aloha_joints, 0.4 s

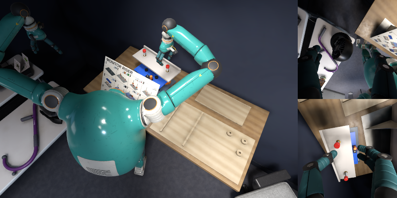R joints 105 80 -66 106 -68 100 96, 428 -260 1118, 0 4 -100, -73 68 3, 50, tips 0 -34 145, 12 33 147, -12 33 146. L joints 148 104 -103 104 -61 114 -59, 332 410 1216, -1 -1 -100, 0 -100 1, 126, tips 0 75 145, 12 -74 147, -12 -74 147. Torso joints 468. Base. Camera -338 -286 1876, 53 10 -84, 13 -99 -3
[2.578, 1.815, -1.793, 1.809, -1.065, 1.993, -1.021, 1.00, 0.000, 0.075, 0.145, 0.012, -0.074, 0.147, -0.012, -0.074, 0.147, 1.826, 1.392, -1.159, 1.842, -1.191, 1.751, 1.674, 0.40, 0.000, -0.034, 0.145, 0.012, 0.033, 0.147, -0.012, 0.033, 0.146, 0.468, 0.000, 0.000, 0.000]

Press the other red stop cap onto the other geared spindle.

[2.579, 1.816, -1.791, 1.809, -1.065, 1.994, -1.021, 1.00, 0.000, 0.075, 0.145, 0.012, -0.074, 0.147, -0.012, -0.074, 0.147, 1.987, 1.390, -1.095, 1.929, -1.028, 1.869, 1.863, 0.40, 0.000, -0.034, 0.145, 0.012, 0.033, 0.146, -0.012, 0.033, 0.146, 0.468, 0.000, 0.000, 0.000]
